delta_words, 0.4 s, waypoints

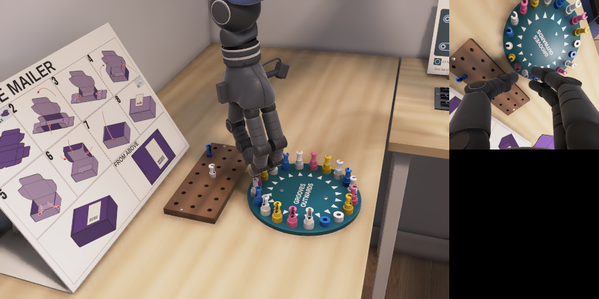R 31 459 699, 10 99 -7, 47 -11 -87, 21, tips 0 -23 176, 15 21 178, -15 21 178. Base. Camera 538, -3 53 85, 100 5 0

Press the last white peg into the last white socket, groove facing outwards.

R left 83 down 8 away 39 tipaway 2 ccw 13 tipleft 2 open 1t500499500i500500500m500499499 B500500500
